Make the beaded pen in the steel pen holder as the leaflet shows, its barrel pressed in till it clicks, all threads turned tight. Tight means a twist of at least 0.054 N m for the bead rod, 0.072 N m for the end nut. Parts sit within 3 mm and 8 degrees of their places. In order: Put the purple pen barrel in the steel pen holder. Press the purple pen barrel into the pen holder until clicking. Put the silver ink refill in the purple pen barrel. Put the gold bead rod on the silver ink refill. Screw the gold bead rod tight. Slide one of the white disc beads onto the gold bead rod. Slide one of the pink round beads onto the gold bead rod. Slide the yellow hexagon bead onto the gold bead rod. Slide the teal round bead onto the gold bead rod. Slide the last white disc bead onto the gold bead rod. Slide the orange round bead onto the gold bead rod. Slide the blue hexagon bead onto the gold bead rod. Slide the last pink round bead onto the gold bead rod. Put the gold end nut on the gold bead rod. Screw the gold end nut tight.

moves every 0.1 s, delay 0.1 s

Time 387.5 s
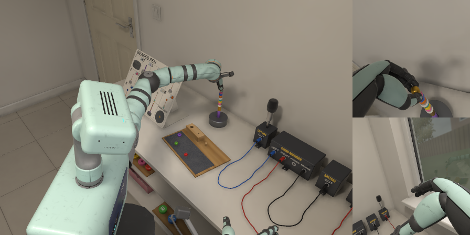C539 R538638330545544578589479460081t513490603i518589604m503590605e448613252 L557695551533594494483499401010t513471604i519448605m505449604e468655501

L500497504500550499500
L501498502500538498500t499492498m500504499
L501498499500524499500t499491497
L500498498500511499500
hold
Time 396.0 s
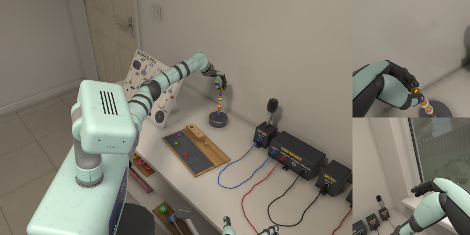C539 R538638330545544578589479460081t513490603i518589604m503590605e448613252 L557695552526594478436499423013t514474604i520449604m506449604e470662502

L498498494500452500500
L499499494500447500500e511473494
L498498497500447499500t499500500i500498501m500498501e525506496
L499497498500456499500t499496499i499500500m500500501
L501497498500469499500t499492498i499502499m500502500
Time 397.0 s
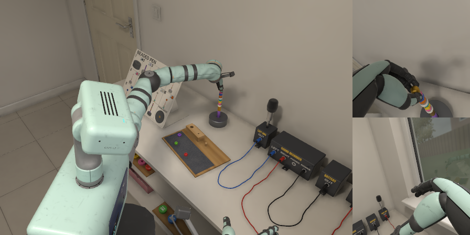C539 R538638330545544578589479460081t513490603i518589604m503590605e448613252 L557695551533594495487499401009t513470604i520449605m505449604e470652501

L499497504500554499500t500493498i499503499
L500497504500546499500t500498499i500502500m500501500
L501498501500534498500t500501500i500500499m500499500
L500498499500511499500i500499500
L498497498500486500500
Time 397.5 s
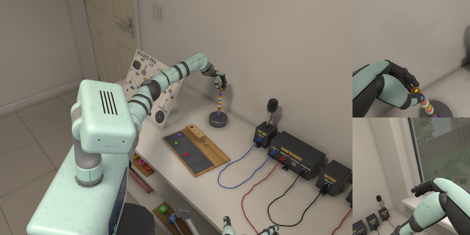C539 R539638330545544578589479460081t513490603i518589604m503590605e448613252 L557695552523594475427500431012t514473604i520449604m505448605e473664501

L496496498500465500500i500500501
L497498495500453499500t499498499i500501500
L499500494499448499500e509468495
L499499496499447499500t499500500i500499500m500500501e523503496
L499497498500454499500m500499500e528525497
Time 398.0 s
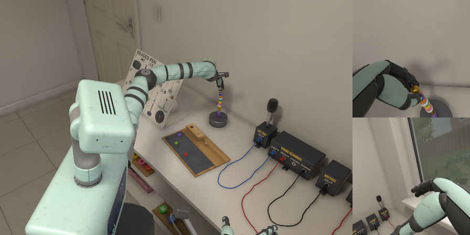C539 R538638330545544578589479460081t513490603i518589604m503590605e448612252 L556695551534594500502499400012t513473604i520448605m505448605e472653500

L501497498501465500500t500496499i499502499m500501499
L500497498500486500500t501491498i499505499m500503499
L498497499500511500500t502489497m500504499
L496498501499532500500t501492498
L498498501499547500500t501492497e470491505
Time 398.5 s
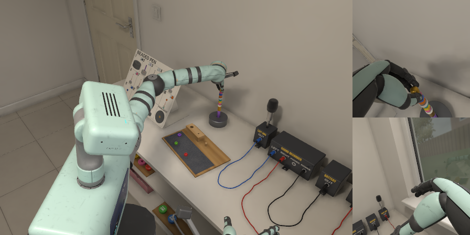C539 R538638330545544578589479460081t513490603i518589604m503590605e448613252 L557695551534594502509500400010t513471604i520449605m505449604e473654500

L500498501500554500500t500491497i500504499m500503499
L499497504500555499500t499493498
L500497504500547498500t500497499i500502499m500502499
L501498501500536498500t500501500i499500500m500499500
L500498499500514499500i499498500
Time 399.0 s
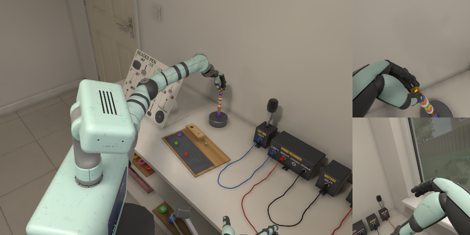C539 R539638330545544578589479460081t513490603i518589604m503590605e448613252 L557695552523594475428500431011t514473604i520449605m505450604e473665501

L498497498500489500500m500498500
L496497498500467500500t500499500i500499500m500499500
L497498496500453500500
L499499493499447500500
L499499495500445500500t499498500m500499501e524494495
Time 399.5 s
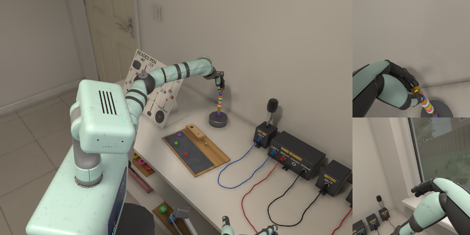C539 R538638330545544578589479460081t513490603i518589604m503590605e448613252 L557695551533594492480499402013t514473604i519448605m505448604e469653501

L499497498501452499500t499495500i501499500m500498501
L501496498501464499500
L499497499500486500500t500497499i500501500m500501500
L498498500499511500500t501493498i499503500m500504499
L496498501499532500500t501490496i499505499m500505498
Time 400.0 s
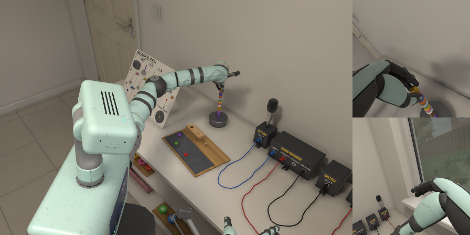C539 R539638330545544578589479460081t513490603i518589604m503590605e448613252 L557695551533594508523500403011t513471605i520448605m505447605e476657500

L497498500499546500500e471485505
L499497501500552499500t500489497i500504499m500504499
L500496504500554499500t499491497
L500497504500548499500t500496499i500502499m500503499
L500498502500538498500t500500499i500499500m500500499
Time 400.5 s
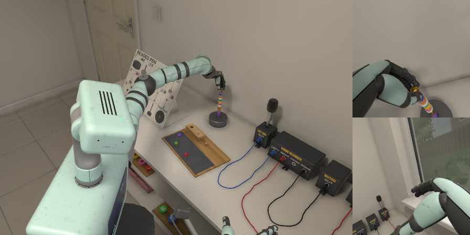C539 R538638330545544578589479460081t513490603i518589604m503590605e448613252 L557695551525594479438499422009t514471604i520450605m505448605e470662502

L500497500500516498500t500500499i500498500m500498500
L499497498500491499500t499500499i499498500
L496497498500470500500
L497497496500455500500m500501500
L499499494499448499500t500497500
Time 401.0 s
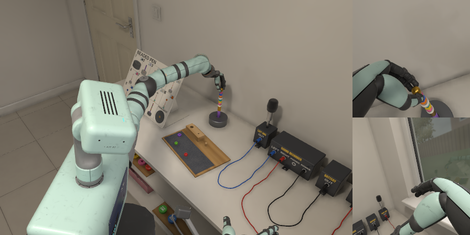C539 R538638330545544578589479460081t513490603i518589604m503590605e448613252 L557694551530594486459499409014t514473604i519447605m505447605e468656502

L498499495499446499500e519491495
L498497498500452499500t499497500i501503500m500501500e527519497
L501497498501462499500t499499500i500501500
L500498498500482500500t500494498i500502499m500502499
L499498499500507500500t501490497i499503499m500504499
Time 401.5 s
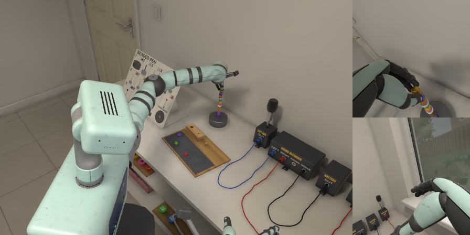C539 R539638330545545578589479460081t513490603i518589604m503590605e448612253 L557695551532594511531500405011t513472604i520448605m505448605e478658499

L497498501499528500500
L497498501499543500500t501491497i500503499m500504499
L499498501499551500500e475501504
L500497502500554499500t499491497i500504499
L500497504500550498500m500504498
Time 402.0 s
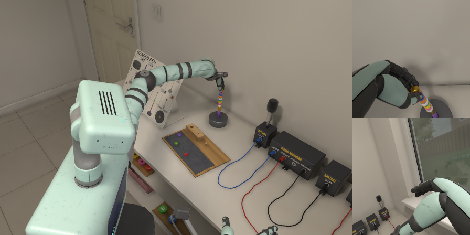C539 R538638330545544578589479460081t513490603i518589604m503590605e448612252 L556695551529594484455499411009t514470604i520448605m505449605e468657502

L501498503500539498500
L501498499500526499500
L500497498500512499500
hold
L498498499500500500500
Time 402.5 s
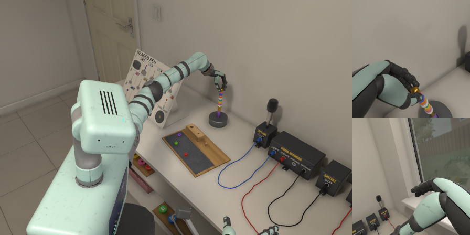C539 R538638330545544578589479460081t513490603i518589604m503590605e448613252 L557695551522594473423500437009t513471604i520450605m505450604e475665500

L498498499500500500500
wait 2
Lt500495499i499502500m500502500
Lt500499500i500501500m500501500
L499497499500495500500t500501500i500499500m500499500
L498498499500484500500
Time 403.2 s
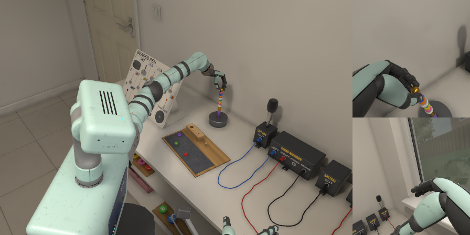C539 R538638330545544578589479460081t513490603i518589604m503590605e448612252 L557695551522594474423500436010t513472604i520449605m505449605e474665501

L497497498500470500500i500499500
L497497496500457500500i500499500
L499499494500449500500
L499500495499447500500e519488495
L498497498500450499500t500496500i500503500m500499501e526520497
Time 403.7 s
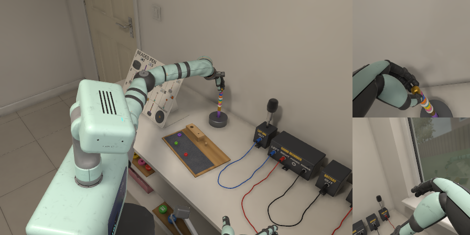C539 R538638330545544578589479460081t513490603i518589604m503590605e448613253 L557695551533594494484499401012t513473604i520448605m505448604e471652501

L500497498501460499500t500496500i500499500
L500497498500477500500t500499500
L499497499500501500500t501495498i499501499m500502499
L497498500500524500500t502491497i499504499m500504498
L497499501499542500500t502490497m500505498e472487506
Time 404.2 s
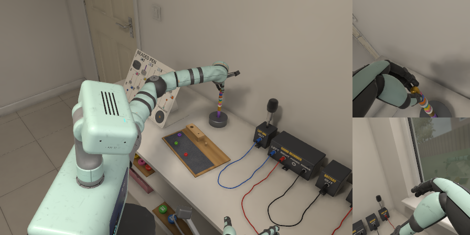C539 R539638330545544578589479460081t513490603i518589604m503590605e448613252 L557695551533594507522500402011t512472604i520448605m505448605e474656500

L499498501499553500500t500490497
L499496503500555499500i500504499
L500496504500551499500t499495498i500502499m500503499
L501497502500541498500t500499500i500501500m500501500
L501498499500524498500t500501500i500499500m500498500
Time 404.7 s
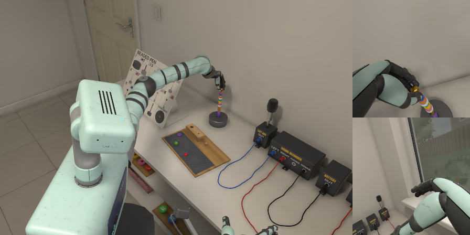C539 R538638330545544578589479460081t513490603i518589604m503590605e448612253 L557695552525594478436499423010t514472604i520449604m505449604e472664501

L499498498500499499500
L497497498500476500500
L497497497500458500500i500501500m500501500
L499499494500449500500m500501500
L499500495499445499500t500498499e517482495
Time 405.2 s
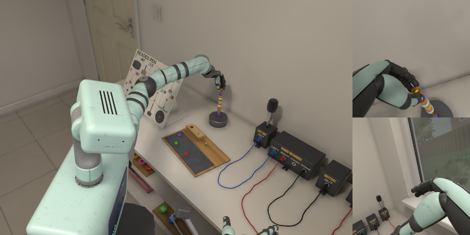C539 R538638330545544578589479460081t513490603i518589604m503590605e448612252 L557695551530594487463499407013t514473605i520448605m505448605e468654501

L498498498500448499500t499499500i500499501m500499501e527509495
L500496498501459499500t499495499i499501500m500501500
L500496497500477499500t500491498i499503499m500503499
L499498499499501500500t501489496i499504498m500504498
L497498501499524500500t501490497m500504498
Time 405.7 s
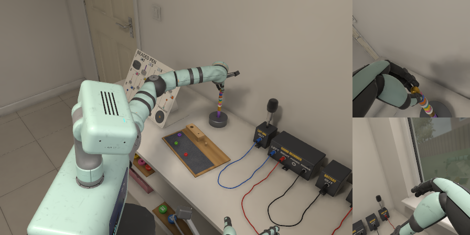C539 R539638330545545578589479460081t513490603i518589604m503590605e448613253 L557695551533594510530500405010t513471604i520449605m505448605e477658500

L497499501499542500500i500504499m500505498e471484505
L499498500500552500500m500504499
L500496503500555499500
L500497504500551499500t499495498i499502499m500503499
L500498502500541498500t500499500i499500500m500501500
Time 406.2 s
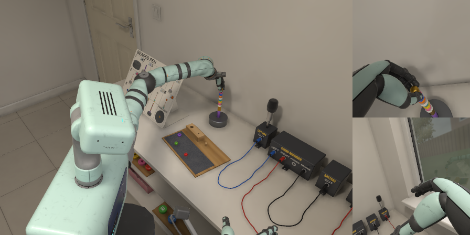C539 R538638330545544578589479460081t513490603i518589604m503590605e448613253 L557695551528594482449499414009t514471604i520450605m505448605e469661502

L500498500500524498500t500501500i500499500m500499500
L499497498500499499500i500499500m500498500
L497497498500476500500
L497497497500458500500m500500499
L499499494499449500500t499498499i500501500m500501500
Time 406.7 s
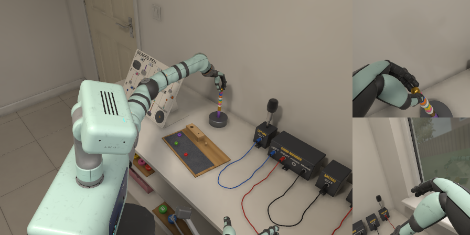C539 R538638330545544578589479460081t513490603i518589604m503590605e448613252 L557695552528594481446499416013t514474605i520448605m505447605e468657502

L499499495499446499500i500501500e517483495
L498497498500448499500t499496500i500502501m500498501e527513496
L500497498501458499500t499501500i500499500m500499500
L500497497501477500500t500496499i500501499m500501500
L499498498500502500500t501492498i499503499m500504499
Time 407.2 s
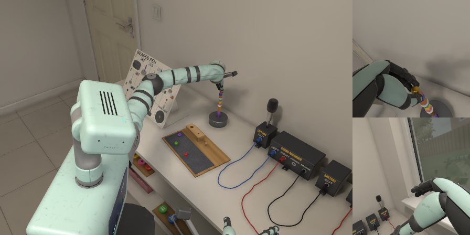C539 R539638330545544578589479460081t513490603i518589604m503590605e448612253 L557695551533594510529500404013t513473604i520448605m505447605e478658499

L497498500499524500500t501494498i500502499m500503499
L497498501499540500500t501494498i500502499m500503499
L499498501499550500500t500492497i500503499e474498504
L500497502500554499500m500503499
L500497504500552498500t499493498i499504499
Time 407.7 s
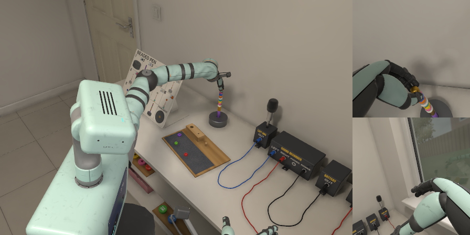C539 R538638330545544578589479460081t513490603i518589604m503590605e448612253 L557695551531594489468499405010t514470604i520449605m505448605e468657502

L500497503500542498500t498493498m500504499
L501498500500529499500
L500498498500515499500t498491497
hold
hold
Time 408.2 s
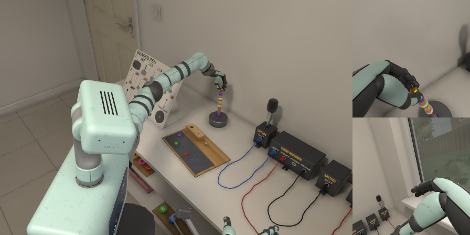C539 R539638330545544578589479460081t513490603i518589604m503590605e448613253 L557695551521594474423500437009t514471604i520450604m505449604e475665500

hold
Lt498494498i500501499m500502499
Lt500499500i500501500m500501500
Lt500501500i500499500m500499500
Lt500501500i500498500m500498500
Lt500501500
hold
L498498499500497500500
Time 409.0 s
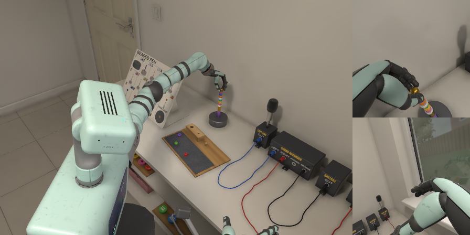C539 R538638330545544578589479460081t513490603i518589604m503590605e448612253 L557695551522594473423500437013t515474604i520448604m505447605e475665500

L498497499500488500500i500501500
L497497499500478500500t499500499
L497497498500466500500
L498498496500458500500
L499499494500455500500
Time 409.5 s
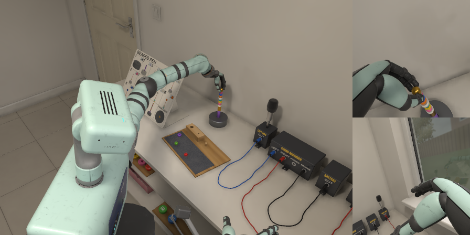C539 R538638330545544578589479460081t513490603i518589604m503590605e448613253 L557695552530594484454499411014t514474604i520449604m505447605e468655502

L499498496500457499500t500499500
L499497499500465499500
L499497499500476499500
L498497498500488500500
L498497498500496500500
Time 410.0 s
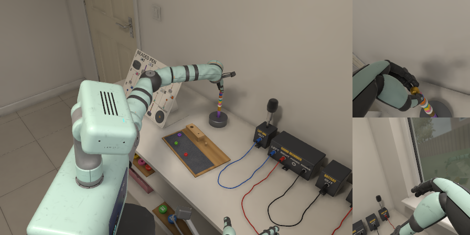C539 R539638330545544578589479460081t513490603i518589604m503590605e448612253 L557695551534594505515500401013t514474604i520449604m505447605e475654500

hold
hold
hold
hold
L498498500t499500501i500497501m500502501
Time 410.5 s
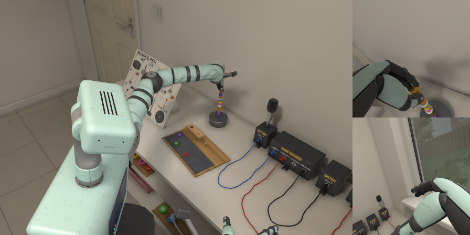C539 R538638330545544578589479460081t513490603i518589604m503590605e448612253 L557695551534594505516500401013t514474604i520449604m505447605e475654500

Lt499498501m500504501
L498498499t499497501
Lt499499500
Lt500493498i500503499m500503498
Lt501488496i499506499m500505497
Lt501487495i499506498m500506496
